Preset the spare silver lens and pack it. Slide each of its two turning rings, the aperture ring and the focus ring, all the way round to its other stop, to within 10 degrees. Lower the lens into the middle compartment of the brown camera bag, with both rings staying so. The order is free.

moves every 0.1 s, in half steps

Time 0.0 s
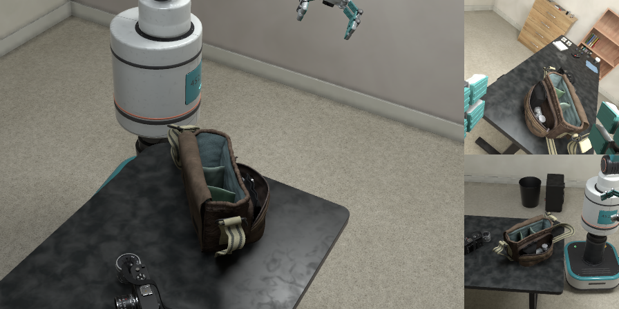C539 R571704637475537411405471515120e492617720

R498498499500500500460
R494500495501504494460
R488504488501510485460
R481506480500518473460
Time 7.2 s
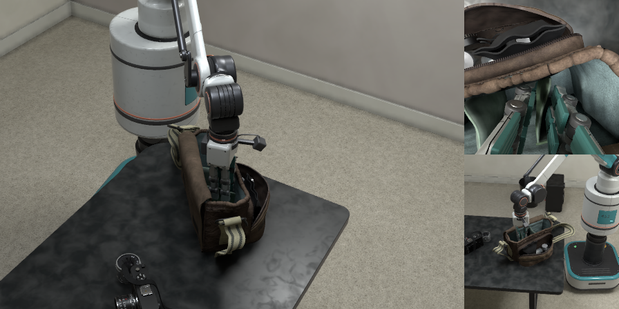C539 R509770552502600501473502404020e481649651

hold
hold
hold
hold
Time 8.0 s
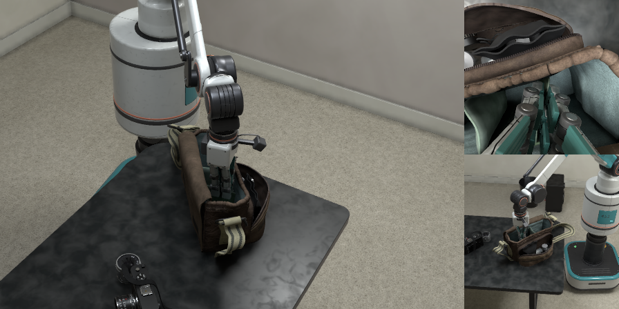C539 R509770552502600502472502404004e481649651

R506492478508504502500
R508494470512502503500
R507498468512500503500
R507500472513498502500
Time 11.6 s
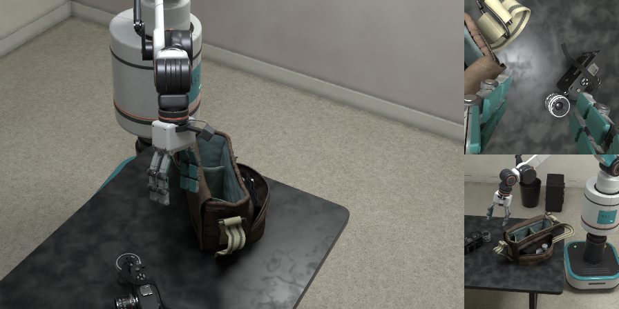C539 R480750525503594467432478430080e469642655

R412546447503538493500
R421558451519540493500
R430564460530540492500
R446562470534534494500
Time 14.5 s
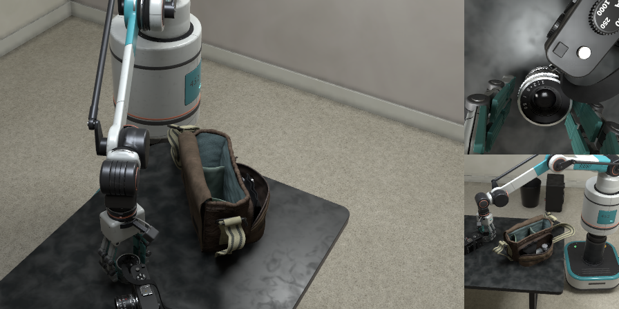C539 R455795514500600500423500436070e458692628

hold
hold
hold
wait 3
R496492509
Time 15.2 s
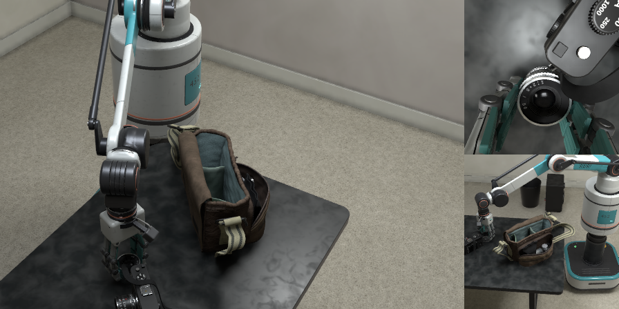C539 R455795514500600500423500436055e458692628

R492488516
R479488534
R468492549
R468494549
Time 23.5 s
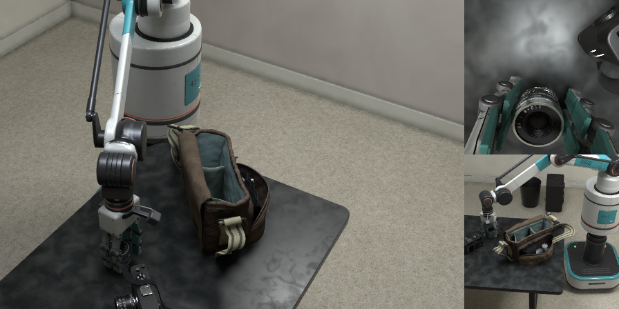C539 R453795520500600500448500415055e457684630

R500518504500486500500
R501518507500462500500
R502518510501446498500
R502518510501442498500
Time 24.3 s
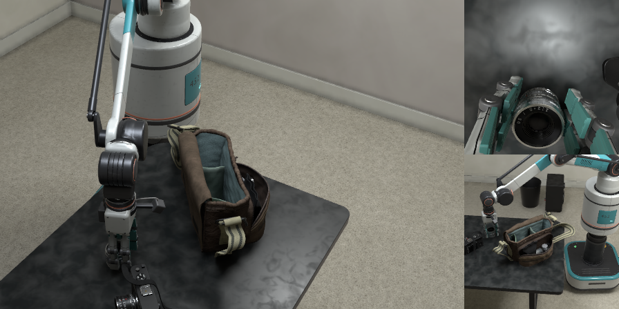C539 R453795522500600500490500401054e457683630

R498492504500498500500
hold
R499494502
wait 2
R499494502
hold
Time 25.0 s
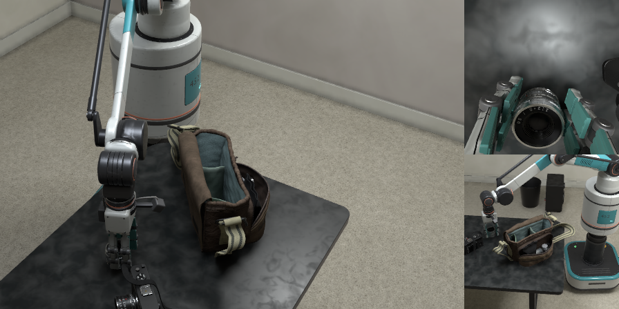C539 R453795522500600500491500400054e457682630

R499494502
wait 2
R499496502500500500512
hold
R498494504500492500500
R497492505499482502500
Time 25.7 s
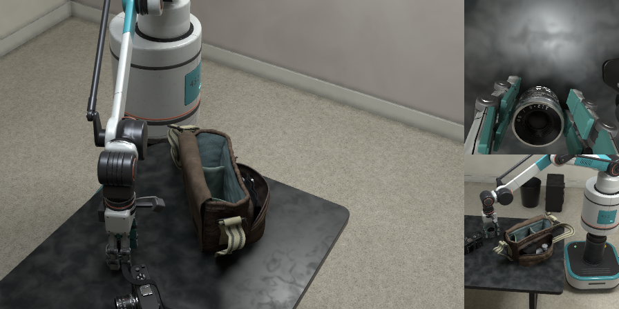C539 R453795522500600501493501400065e457682630

R497492505499476502500
R498494504500478500500
R498496504500488500500
R498498504500496500500
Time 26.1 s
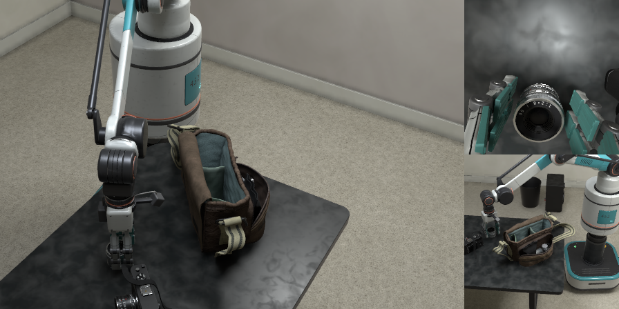C539 R453794522500600500508500400066e457681631

hold
R499496502
R499496502498500499474
hold
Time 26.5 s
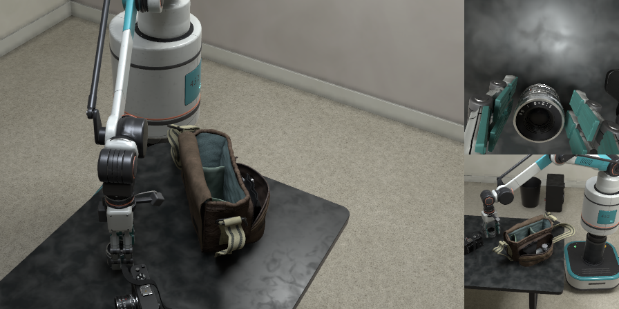C539 R453794522500600500508500400063e457681631

R499496502500500500500
hold
R499498502
R499506502
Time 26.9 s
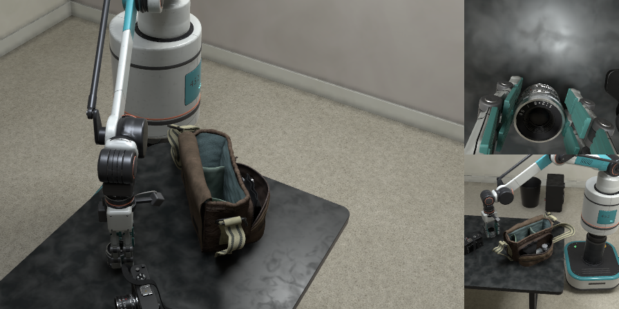C539 R453794522500600500508500400054e457681631

R498512504500498500500
R500514504500488500500
R499514506501478498500
R499514506501474498500
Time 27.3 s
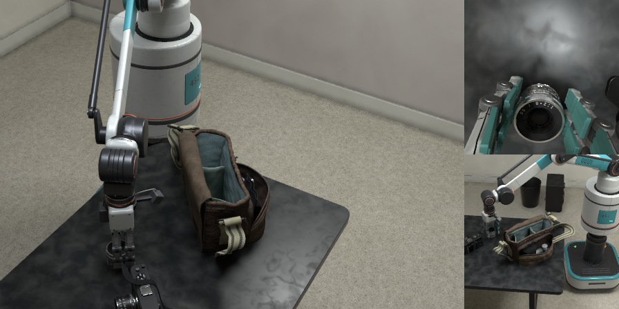C539 R453794523499600500519500402054e457681631

R499512506501476498500
R498504504501484498500
R498496504
hold
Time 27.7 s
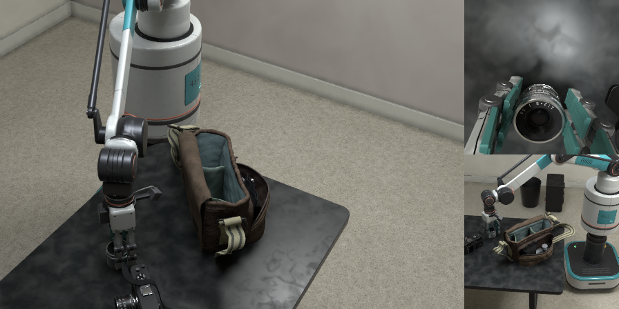C539 R453794523500600500528500404054e457681631

hold
R498494504500498500512
hold
hold
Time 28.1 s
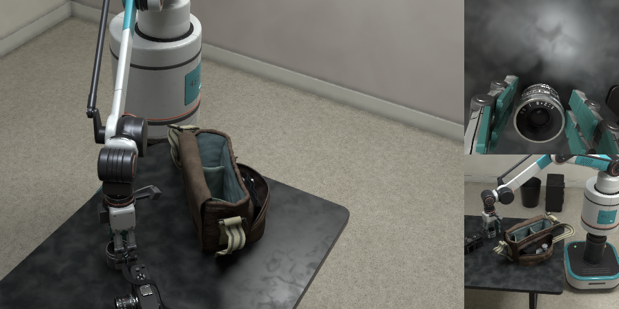C539 R453794523500600500529500404066e457680631

R501496503
hold
R501492503500488500500
R500486504500476500500
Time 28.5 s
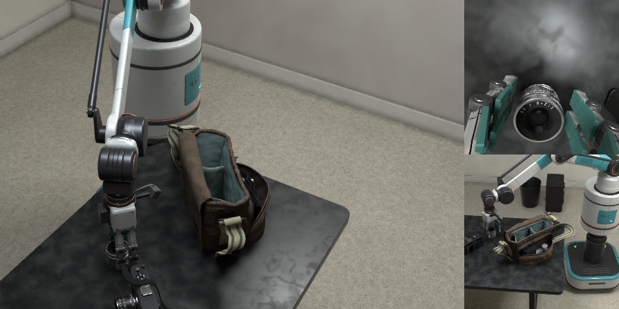C539 R453794523500600500535500406066e457680631

R499484506500472500500
R499486506500472500500
R500492504500482500500
hold
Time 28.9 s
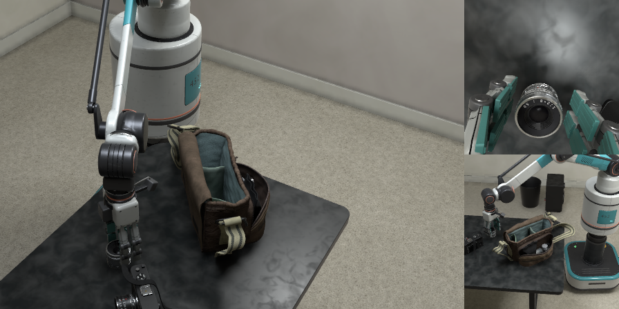C539 R453792524500600500549500413066e457678632

R499496502
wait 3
R498498504
hold
hold
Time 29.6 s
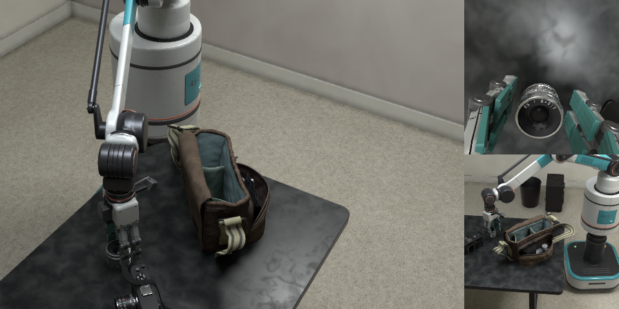C539 R453792524500600500549501413066e457678632

hold
R499498502500500500474
hold
R499496502
hold
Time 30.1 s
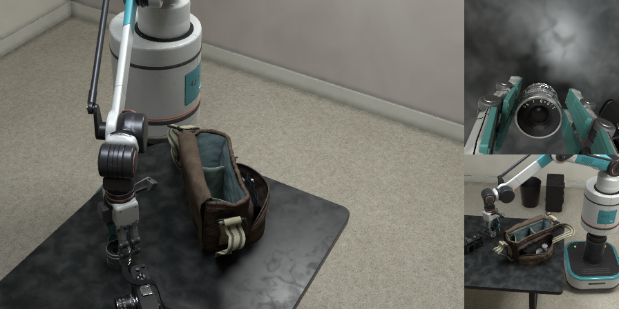C539 R453792524500600500549501413056e457678632

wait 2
R499500502
R499506502
R499510502498510499500
R501510498498528499500
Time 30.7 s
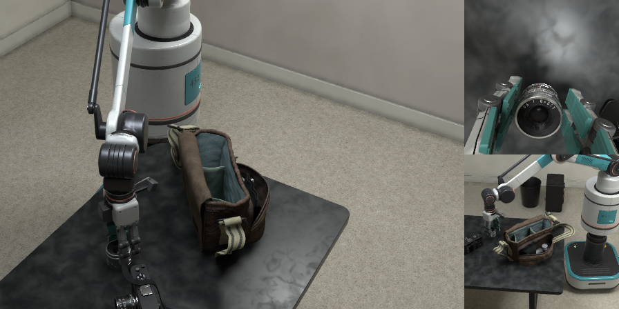C539 R453792524499600500547500412056e457679632

R502510496501544498500
R500510496501554498500
R501510494499562497500
R499510493499568497500
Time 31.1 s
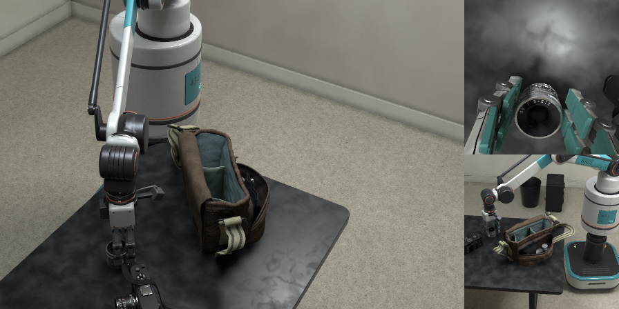C539 R453792523499600500510500400056e457680631

R499510493499572497500
R497510492498574499500
R496510494498574499500
R495510493498572499500
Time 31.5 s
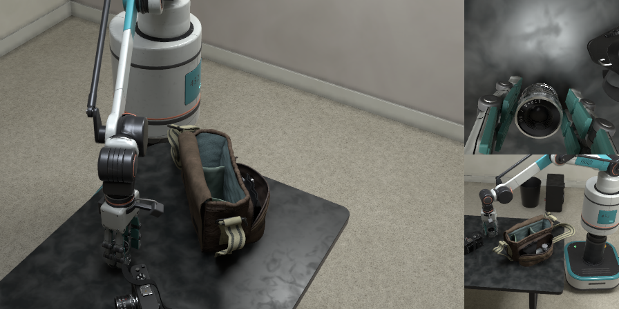C539 R453792521499600501456500410056e457682630

R494510495498570499500
R494510495498566499500
R493510497498558499500
R493510497498552499500
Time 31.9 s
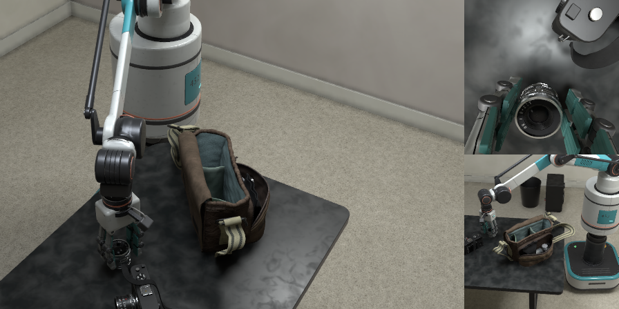C539 R452792520500600501419500441056e457684630

R495506497498536499500
R496500500498516499500
R497496501
hold
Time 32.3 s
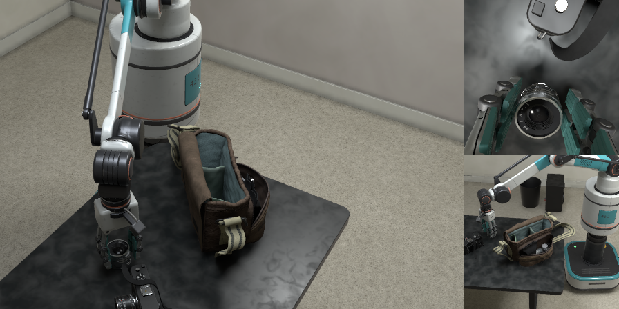C539 R451792519500600501411500455056e456684630

hold
R498496504498500499510
hold
hold
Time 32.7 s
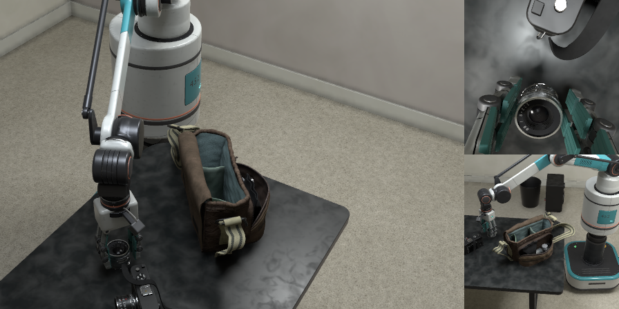C539 R451792519500600500411500455061e456684630

hold
R501496503500498500500
R501500503500488500500
R504506502500476500500
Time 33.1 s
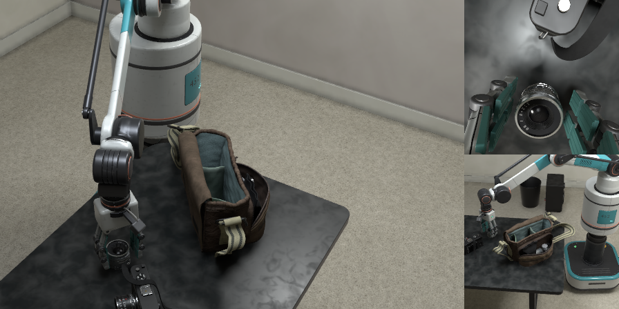C539 R451792519500600500413500452066e456684630

R504508502500470500500
R504508502500472500500
R503502504500484500500
R501498503
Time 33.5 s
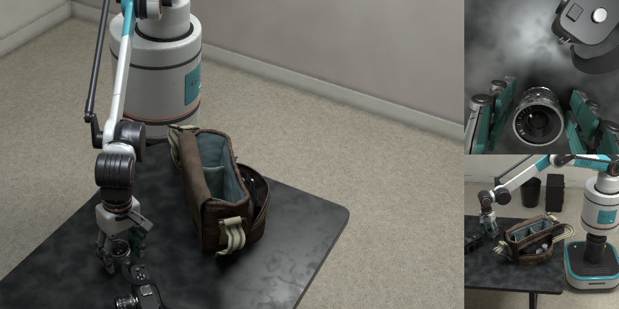C539 R452794519500600501423500436066e457685630

hold
hold
R499496502500500500474
hold
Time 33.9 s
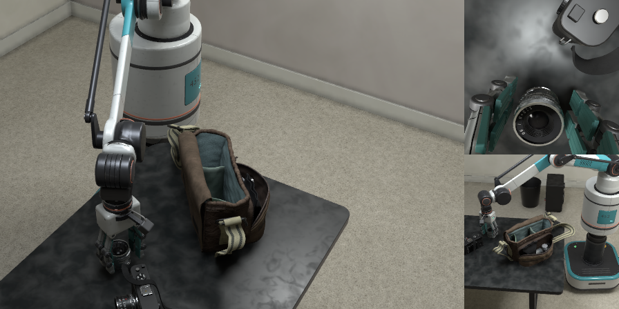C539 R452794519500600501423501436062e457685629

hold
hold
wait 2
R499502502
R499510502
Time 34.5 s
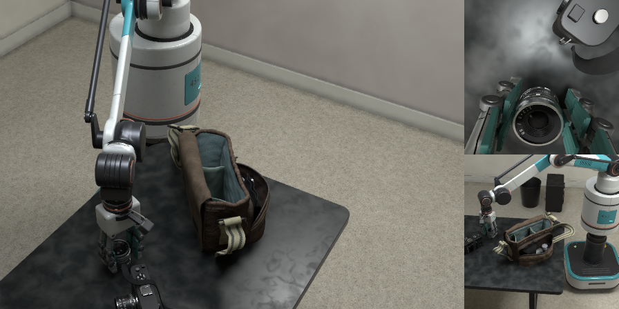C539 R452794519500600501423501436054e457685629

R500514504498490499500
R502514505498474499500
R502514505498460499500
R503514508500452500500
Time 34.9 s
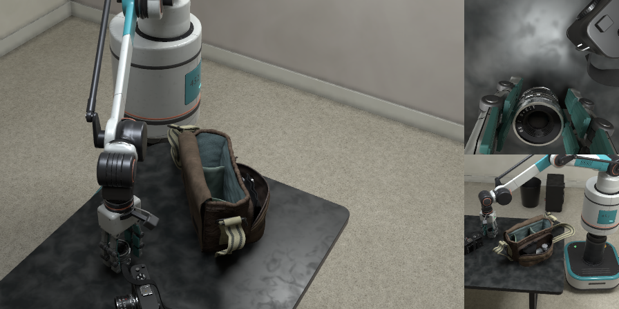C539 R453794520500600500439500421054e457685629

R503514508500446500500
R503514508499440497500
R502514510499434497500
R499514511499432497500
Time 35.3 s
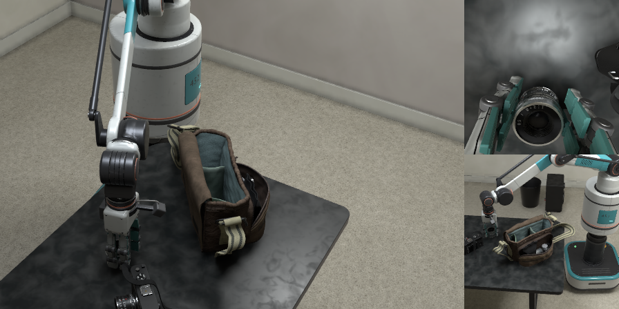C539 R454795522499600500481500402054e457684630

R499514511501430498500
R497514510501430498500
R497514510501432498500
R496514509501434498500
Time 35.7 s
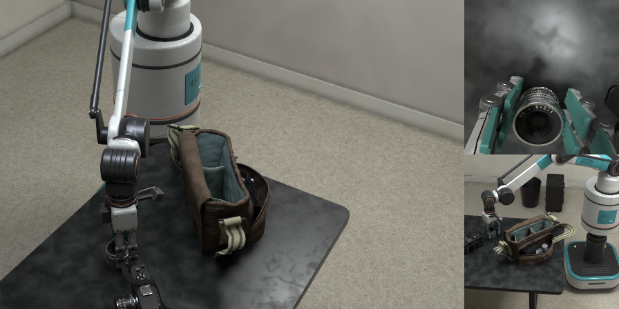C539 R454795523499600500532500405054e458682631

R496514509501436498500
R495514506501442498500
R495514506501448498500
R494514504501454498500
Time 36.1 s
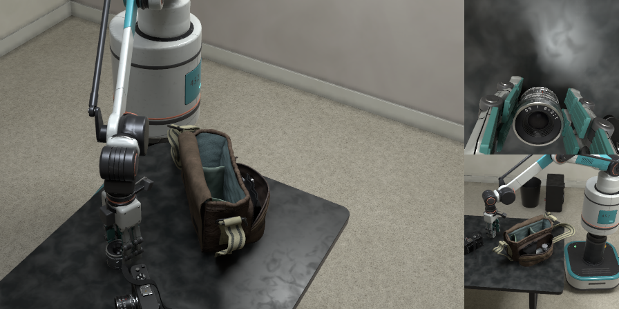C539 R453795525499600500567500426054e457680631

R496508503501466498500
R497500501501484498500
R499496502
hold
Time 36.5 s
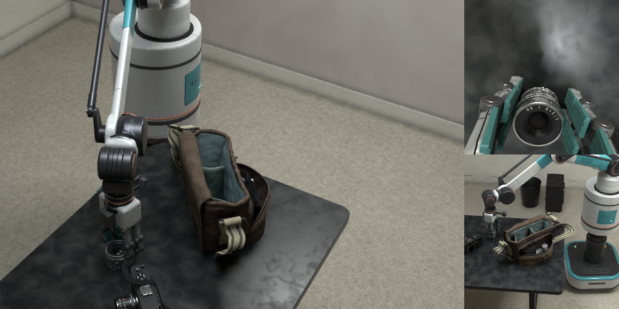C539 R452795525500600500575500434053e457679631

hold
hold
R498496504500500500512
hold
hold
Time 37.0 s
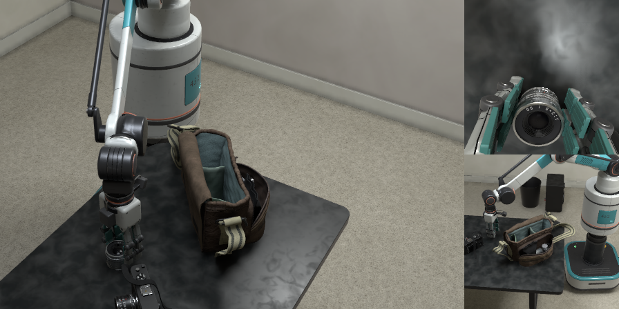C539 R452795525500600500575500434054e457679632

hold
R499496502
hold
R499494502500502500500
